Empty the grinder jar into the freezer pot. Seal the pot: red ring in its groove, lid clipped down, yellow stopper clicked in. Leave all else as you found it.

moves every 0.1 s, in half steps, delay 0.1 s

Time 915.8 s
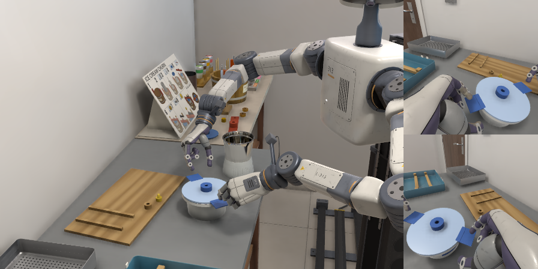C523 R495671590524583449412496453030t515516625i515579625m507544574r490540566l478539560e542619699 L518672541472574561593505537031t515485625i515422625m506457575r490460566l478461560e603626455

R500542500500498500500 L502542501500498500500
R499540498 L502540501
R502536494 L500538506500498500500
R505530491 L495532511
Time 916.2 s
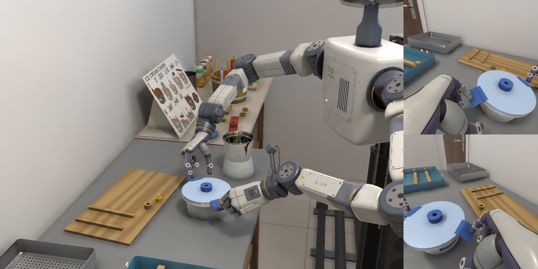C523 R494680590524583449412496452030t515516625i515578625m507544574r490540566l478539560e542622698 L518680541471574560592504538031t515485625i515422625m506457575r490460566l478461560e604631457

R506524485 L493524517
R508516481 L490516520
R511508478 L489510522e478508512
R514502475 L489504524
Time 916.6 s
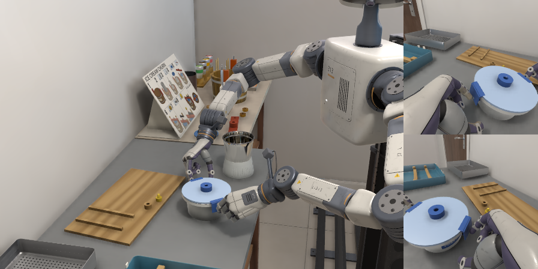C523 R495684588524583449412496452030t515516625i514578625m507544574r490540566l478539560e541625696 L516684544471575560592504539031t515485625i514422625m506457575r490460566l478461560e602636459

R515502471i502500500 L488502528
R515502469 L489500530
R517498472i503499501 L492496529
R517496476 L497494524i503500501
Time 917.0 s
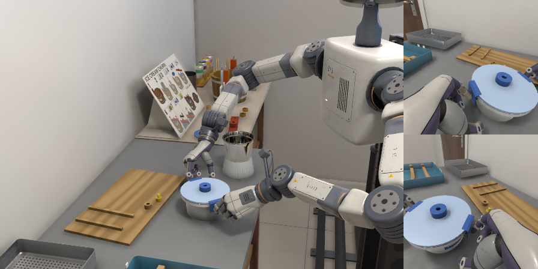C523 R496685586523584450411497454031t515516625i513580625m507544574r490540566l478539560e541628695 L515685546470576558591504541031t515485625i513421625m506457575r490460566l478461560e599637461

R514496489i504496501 L505494512
R505496504 L511492497
R497494518i505495501 L515494484i504502501
R490494526i504497500 L514494475
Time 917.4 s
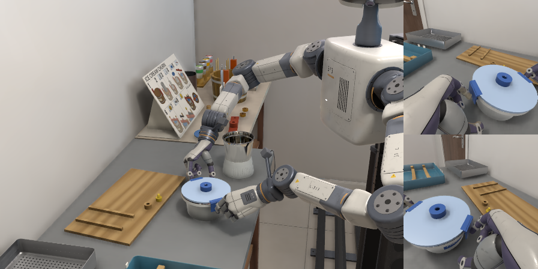C523 R496684587523583449412497453030t515516625i515578626m507544574r490540566l478539560e541627695 L516685545470575559591504540031t515485624i515420626m506457575r490460566l478461560e601636461

R490496520 L511496478i502502500
Ri498501500 Li499500500
Ri497502500
hold
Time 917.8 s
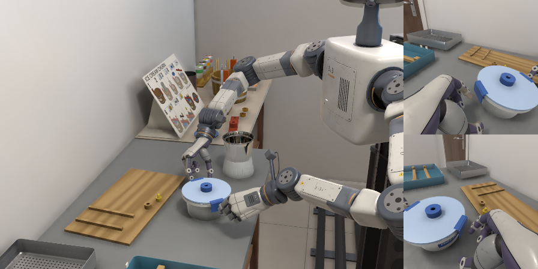C523 R495684590524583449412496452029t515516625i517577626m507544574r490540566l478539560e541624697 L518684542471574560592504539031t515485624i516422626m506457575r490460566l478461560e604634458

hold
R500478506t500505500i500495500 L502478494500502500500i499500499
R494454513500502500500 L503452484
R473434513498508499500t500505500i500494500 L498424472496504501500e501438473
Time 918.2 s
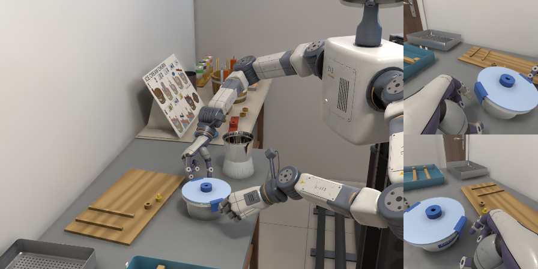C523 R494681591524583449412496452026t515518625i515575626m507544574r490540566l478539560e542624698 L518681541472574560592504538031t515485624i515422625m506457575r490460566l478461560e604633458

R452434509494514498500 L491410466489508501500
R426458495489520495500t500510498i501489498m500500498r500500499l501500499 L475406457480514503500
R409490482486526492500t500504499i500495499m499500500r500501500l501500500 L461416453474518503500
R400508471484528491500t499500500i500502500 L459426448470520504500
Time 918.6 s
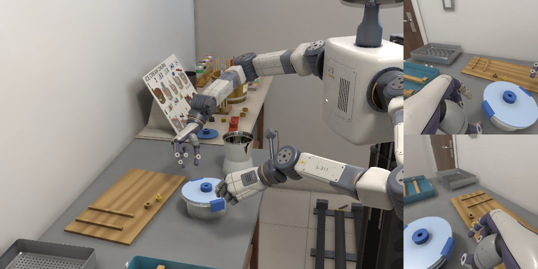C523 R483670591520579442407496462014t515526624i516566625m507544573r490540566l479539559e541620698 L515663533474580555595509531031t515485624i515422625m506457575r490460566l478461560e604619452

R404514464484530491500i499505501m500500501r500500501e464528444 L467442442468520503500
R426524454486528492500t500498501 L490472433468520503500
R452536449487526494500 L513502427470518504500
R477544464492516498500 L523518434476514503500
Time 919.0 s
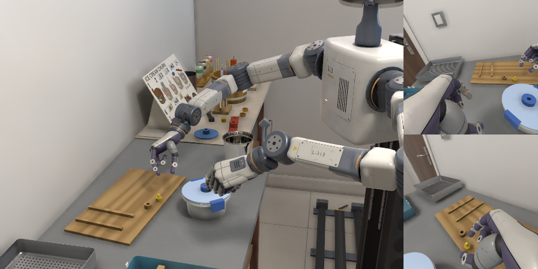C523 R465674582513571431402500482018t515524624i515570625m506544574r490540566l479539560e533626687 L511655520479590539598516514031t515485624i515422625m506457575r490460566l478461560e605606450

R492544485 L520518452482510503500
R498532499 L511512476
L504504495
hold
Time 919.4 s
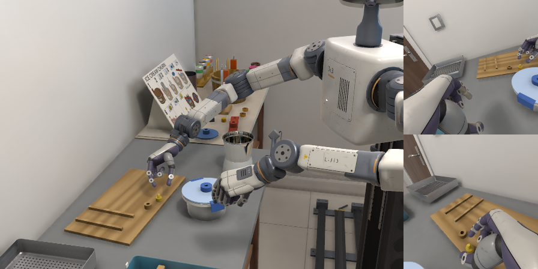C523 R463681579510570429401500486018t515524625i515570625m506544574r490540566l479539560e532632681 L514658511480593530598519507031t515485624i515422625m506457575r490460566l478461560e613604448

hold
L501500498
R499506498t500504499i500497499
R492518493t501512497i501489497m500500498r500500498l500500498
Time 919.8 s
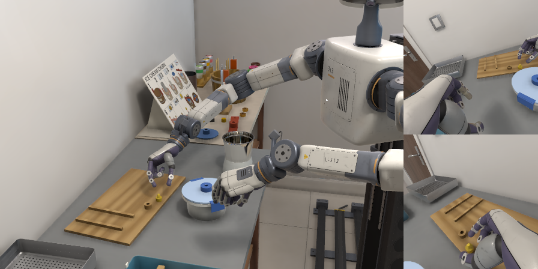C523 R463681579509570429401500486018t515524625i515570625m506544574r490540566l479539560e533633681 L514658511480593530598519507031t515485624i515422625m506457575r490460566l478461560e613604448

R487530488498500499500t500505499i500497499m499500500r500500499l500500499
R486532485t500510498i501491498m500500499r500500498l500500499
R490530491t501516495i502485495m500500497r500500497l500500498 L500500500500502500500
R495526494t499496502i499503502m500500501r500500501l500500501
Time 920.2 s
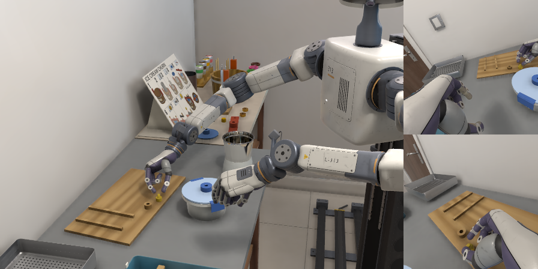C523 R461687576510569428401500486002t515535622i516560623m506543573r490540564l479539558e531634677 L514658511480593530598519507031t515485624i515422625m506457575r490460566l478461560e613604448

R499518498t500498501i500503502m500500501r500500501l500500501 L500500500
Rt499486504i498512504m500500502r500500502l500500502
Rt500493501i498511503m500500501
Ri498512503r500500501
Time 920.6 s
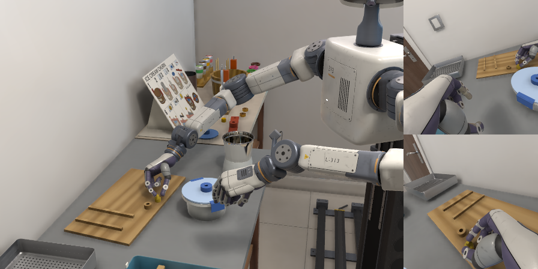C523 R460689576509569428401499486007t515531624i516562625m506543573r490540565l479539559e531636675 L514657511480593530598519506031t515485624i515422625m506457575r490460566l478461560e613604448

Rt500499500i499503500m500500501
Ri500498499
hold
Ri500498500
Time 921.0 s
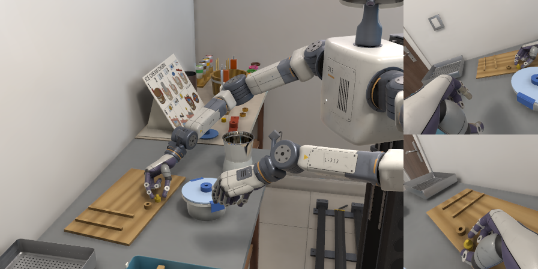C523 R460690576510569428401500486012t515528624i515567625m506543574r490540566l478539560e531636675 L514658511480593530598519506031t515485624i515422625m506457575r490460566l478461560e613604448

hold
hold
R502498501
hold
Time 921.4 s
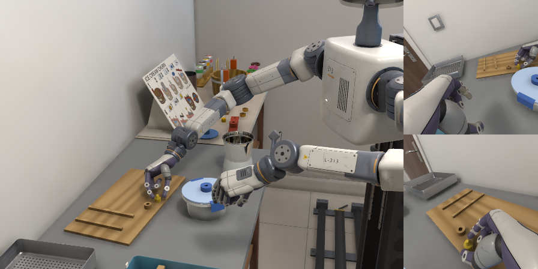C523 R460690576510569428401500487012t515528624i515566626m506543574r490540566l478539560e531636675 L514658511480593530598519506031t515485624i515422625m506457575r490460566l478461560e613604448

hold
Rt500505500i501494500
hold
Ri501494500
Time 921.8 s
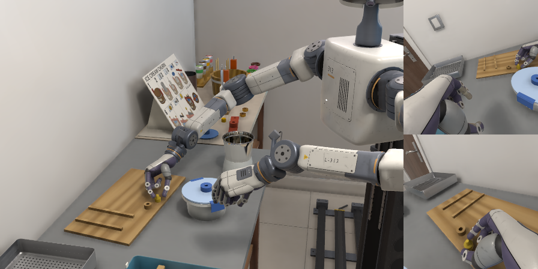C523 R460689576510569428401500487010t515529624i515564626m506543574r490540566l478539560e531636675 L514658511480593530598519506031t515485624i515422625m506457575r490460566l478461560e613604448

Rt499504500i500494500
Rt499504500i500494500
Rt500504500i501494500
Rt500501500
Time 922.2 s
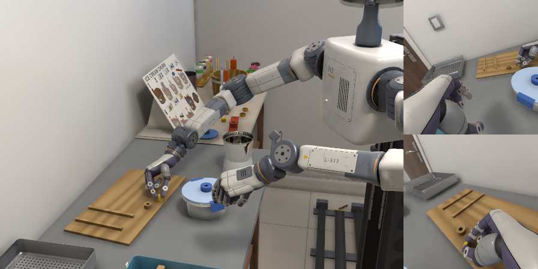C523 R460689576510569428401500487000t515535625i516556626m506543574r490540566l478539560e531636675 L514658511480593530598519506031t515485624i515422625m506457575r490460566l478461560e613604448

Rt501506498i501493497m500500499r500500499l500500499
Rt501511496i501488495m500500497r500500497l501500497
Rt502516495i502486494
R500500500502500499500t502515495m500500497r500500497l501501497
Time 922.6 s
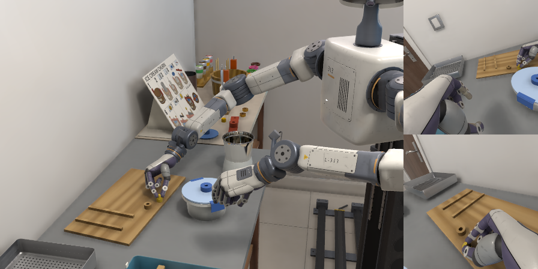C523 R460689576510569428401500487000t515535624i516554626m506543572r490540564l479539558e531636675 L514658511480593530598519506031t515485624i515422625m506457575r490460566l478461560e613604448

R501492498513500500500t502515495m500500497r500500497
R501482496522500502500m500500497r500500497l500500498
R499474496530500505500m500500497r500500497l500500498
R497474495536500506500
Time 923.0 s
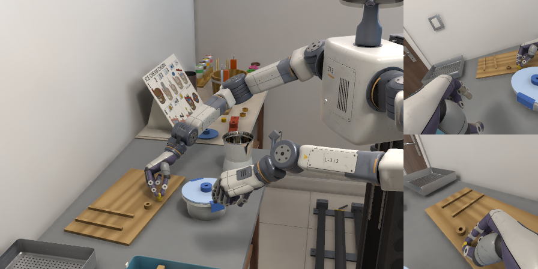C523 R461687576509576436401501487000t515536624i516554626m506544569r490540561l479540555e530635675 L514658511480593530598519506031t515485624i515422625m506457575r490460566l478461560e613604448

R498482493540500505500m500500497r500501497l500501498
R498492491540500505500
R498498491540500505500m500500497l500501498
R496500493540500505500r499501499
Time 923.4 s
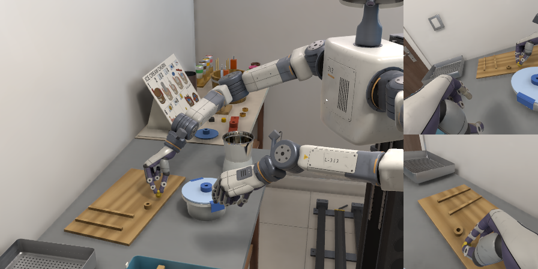C523 R460685576505591460401500487000t515536624i516554626m506544566r490541558l479541552e526631670 L514658511480593530598519506031t515485624i515422625m506457575r490460566l478461560e613604448

R496502493540500505500
R498502491540500505500m500501498r500501499l500501499
R498502491538500505500
R496502491540500505500
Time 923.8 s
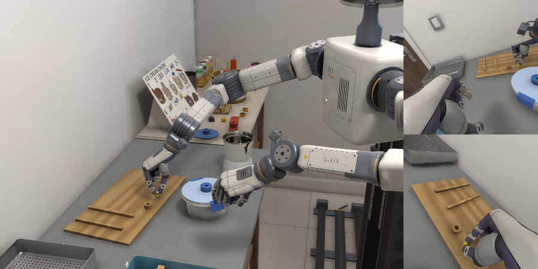C523 R459686575501599487401500487000t515536624i516554626m506544563r490542556l478542551e521627660 L514658511480593530598519506031t515485624i515422625m506457575r490460566l478461560e613604448

R496502491540500505500r500502499
R498502491540500505500
R498504493538500505500
R498506493538500505500
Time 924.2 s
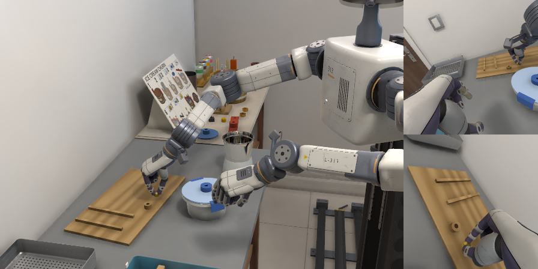C523 R458686574498599511401500487000t515536624i516554626m506545563r490543556l478542551e518624648 L514658511480593530598519506031t515485624i515422625m506457575r490460566l478461560e613604448

R496504491540500505500
R498506491540500505500
R498514491538500505500
R500522494536500504500
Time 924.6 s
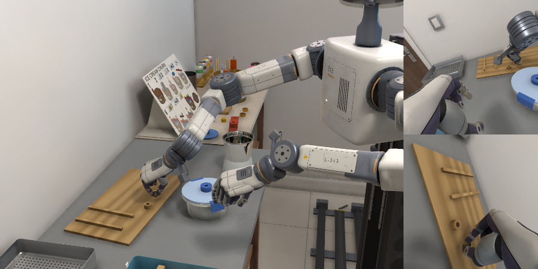C523 R458687574494591542401500487000t515536624i516554626m506545563r490543555l478542551e517622633 L514658511480593530598519506031t515485624i515422625m506457575r490460566l478461560e613604448

R502524494532500503500
R501522496526500503500
R501514498514500502500
hold
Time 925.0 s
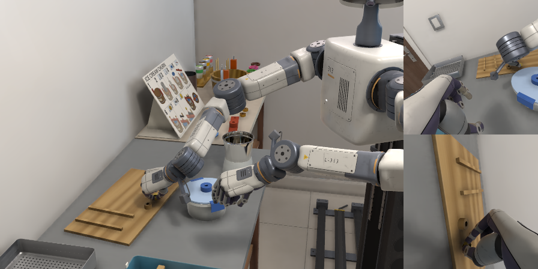C523 R458691574492580560401500487000t515536624i516554626m506545563r490543555l478542551e520623620 L514658511480593530598519506031t515485624i515422625m506457575r490460566l478461560e613604448

hold
R499502502500500500500t502511497i502489496
R499500502t501504499i501496499
Rt500499500i500501500
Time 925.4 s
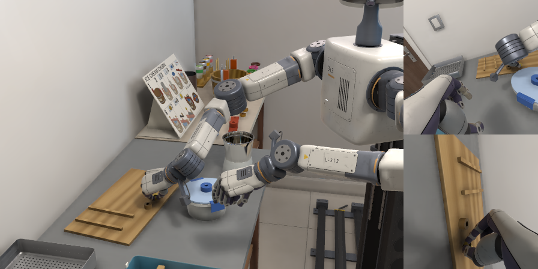C523 R458691574492579561401500487000t515536624i516554626m506545563r490543555l478542551e520624618 L514658511480593530598519506031t515485624i515422625m506457575r490460566l478461560e613604448

R499498502498500499500t500497500i500503500
R499490502488500499500t500495500i499505500
R499482502478500498500t500486500i498517499m500499505r500498504l500498504
R498476506468500497500t500490500i499514499l500499503
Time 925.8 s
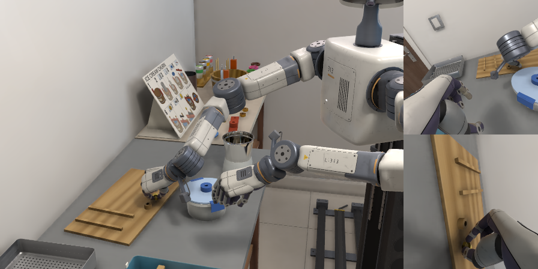C523 R458690574492582556401500487005t515531624i516559626m507545563r490543556l478542551e520623621 L514658511480593530598519506031t515485624i515422625m506457575r490460566l478461560e613604448

R498474506464500496500i499509500m500499508r500498507l501498506
R500478508462500495500i500502500r500499504l501500503
R501484511462500495500m500500502r500500504l500500503
R500490513460500495500i500499500m500500502r500500502l500500502
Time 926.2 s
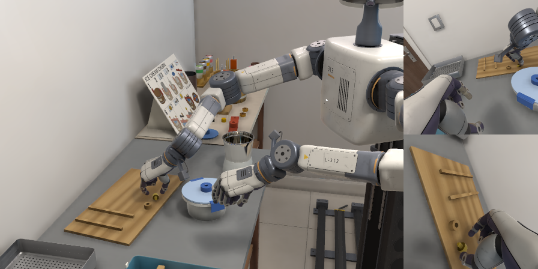C523 R458686574495593537401499487019t515523624i515571625m507543571r490541562l479540556e517621634 L514658511480593530598519506031t515485624i515422625m506457575r490460566l478461560e613604448

R502494515460500493500t500501500m500500502r500500502
R503496518460500493500r500500502
R502496515462500495500m500501502l500500501
R502498515462500495500r500499501
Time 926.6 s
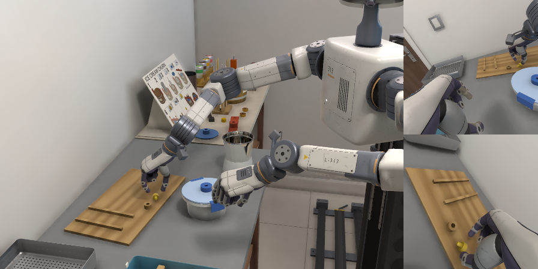C523 R458684576499600506401500487018t515523624i515571625m507543573r490541565l478540558e518622650 L514658511480593530598519506031t515485624i515422625m506457575r490460566l478461560e613604448

R502498515462500495500
R501498517460500495500l501499501
R502498515460500495500
R502500515462500495500
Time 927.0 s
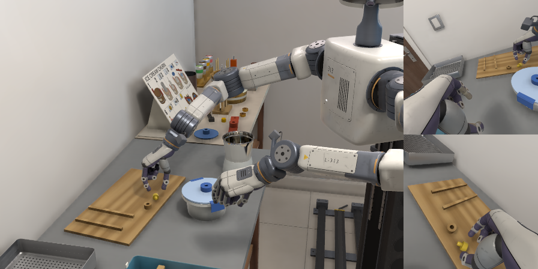C523 R459684578503597478401500487019t515524624i515571625m507544574r490540566l479539560e521625663 L514658511480593530598519506031t515485624i515422625m506457575r490460566l478461560e613604448

R502500515462500495500
R502500515462500495500
R504500516460500495500
R504500514460500495500
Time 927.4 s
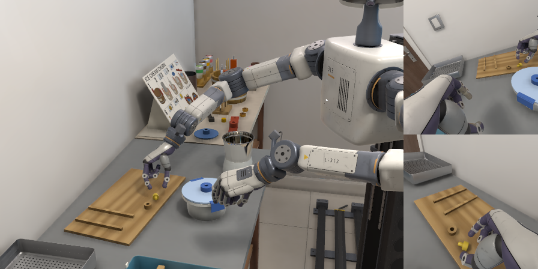C523 R459683580506588452401500487019t515524624i515571625m507544574r490540566l479539560e527628674 L514658511480593530598519506031t515485624i515422625m506457575r490460566l478461560e613604448

R502502515462500495500
R500502513466500496500
R501502511474500497500
R501502504484500497500
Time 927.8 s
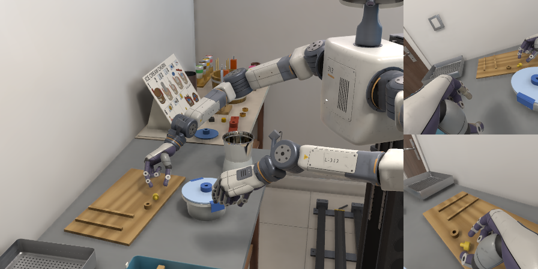C523 R460683582509572431401500487019t515524624i515571625m507544574r490540566l479539560e531631680 L514658511480593530598519506031t515485624i515422625m506457575r490460566l478461560e613604448

hold
R500500500
hold
hold
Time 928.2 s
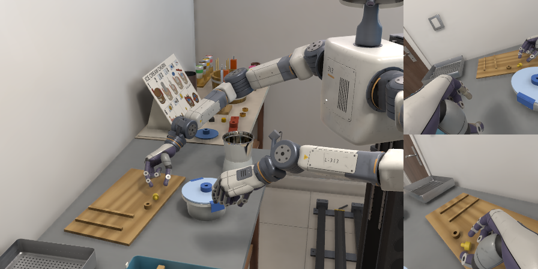C523 R460683582510569428401500487019t515524624i515571625m507544574r490540566l479539560e532631681 L514658511480593530598519506031t515485624i515422625m506457575r490460566l478461560e613604448

hold
hold
hold
hold
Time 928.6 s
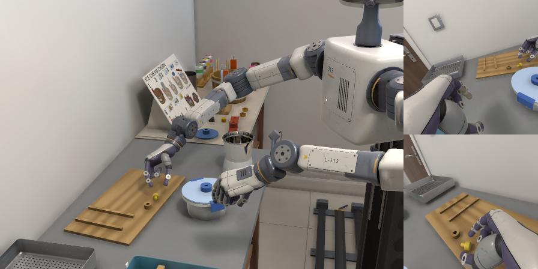C523 R460683583510569428401500487019t515524624i515571625m507544574r490540566l479539560e532631681 L514658511480593530598519506031t515485624i515422625m506457575r490460566l478461560e613604448

R493514494
R487528488500498500500
R486534483500496500500
R488532484
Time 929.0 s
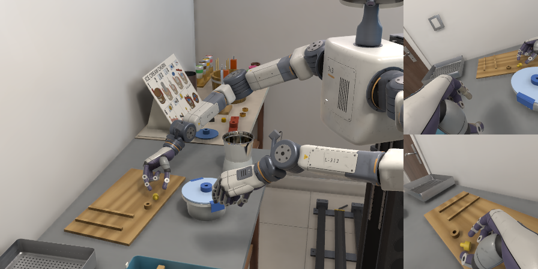C523 R459686581511569428401500486019t515524624i515571625m507544574r490540566l479539560e531632679 L514658511480593530598519506031t515485624i515422625m506457575r490460566l478461560e613604448

R493530490
R497524495
R501514498
R500506500
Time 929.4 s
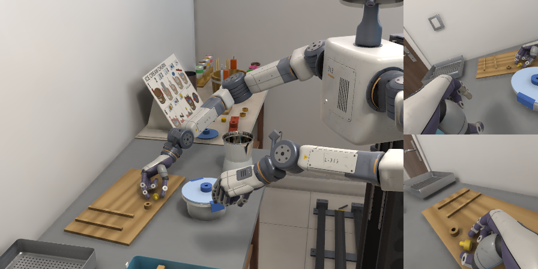C523 R457692579511569428401500485019t515524624i515571625m507544574r490540566l479539560e530634675 L514658511480593530598519506031t515485624i515422625m506457575r490460566l478461560e613604448

hold
hold
hold
Rt500505500i500495500
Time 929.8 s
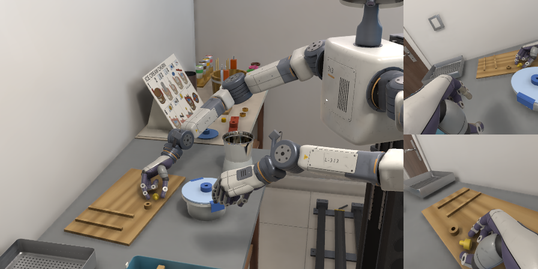C523 R457692579511569428401500485019t515523624i515571625m507544574r490540566l479539560e530634674 L514658511480593530598519506031t515485624i515422625m506457575r490460566l478461560e613604448

hold
Rt500505500i500494500
Rt499504500i500494500
Rt500504500i501494500
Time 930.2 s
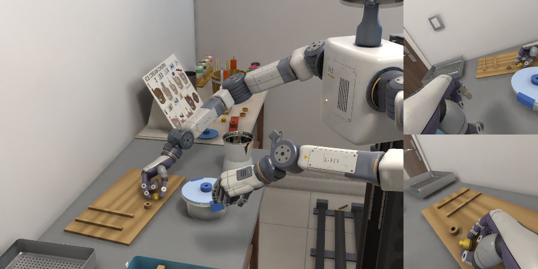C523 R457692579511569428401500485011t515529624i515565626m507544574r490540566l479539560e530634674 L514658511480593530598519506031t515485624i515422625m506457575r490460566l478461560e613604448

R500500500500498500500t500504500i501494500
Rt500501499i501498499
Rt500509497i501490496m500500499r500501499l500500499
Rt501517495i502483494m500500497r500500497l500500497
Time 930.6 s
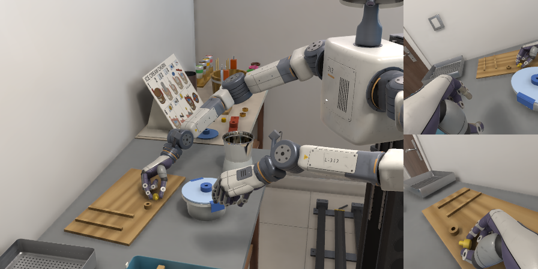C523 R457692579512569429401500484008t515530624i516561626m507544574r490540566l479539560e530634674 L514658511480593530598519506031t515485624i515422625m506457575r490460566l478461560e613604448

Rt502519494i503483494l501500497
R500488500t501512497i502490497m500500497r500500497
R500470500t500509497i501492497m500500497r500500497l501501497
R503450497505498504500t501509497m500500497
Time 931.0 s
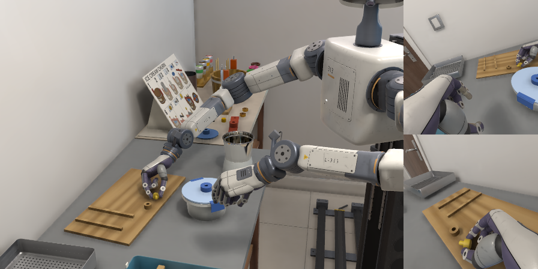C523 R457691579512569429401500484006t515531624i516560625m507544570r491540563l480539557e530634675 L514658511480593530598519506031t515485624i515422625m506457575r490460566l478461560e613604448

R511438491513496506500m500500497r499500497l500500498
R519438485522494511500t501509498m500500497r499500497l500500498
R524454482530492513500t501510497i501490497m500500497l500500498
R525466478533490514500t501513497i502488497m500500497r500501498l500501498
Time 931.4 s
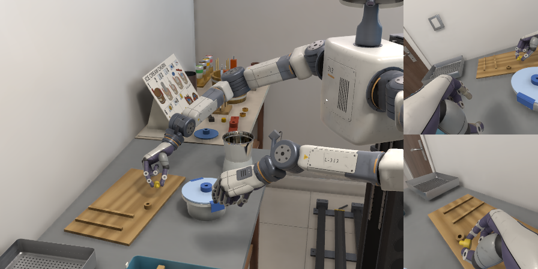C523 R460679577509577437402497481007t515531624i516560625m507544567r490540559l479540553e529629677 L514658511480593530598519506031t515485624i515422625m506457575r490460566l478461560e613604448

R525472478535490514500t501515496i502486496m500500497
R525474478535490516500t502517495i503484494r500501499l500501499
R527474479535490516500t501510497i501490496m500501498r500501499l500501499
R527474479533490516500t501512497i502488496
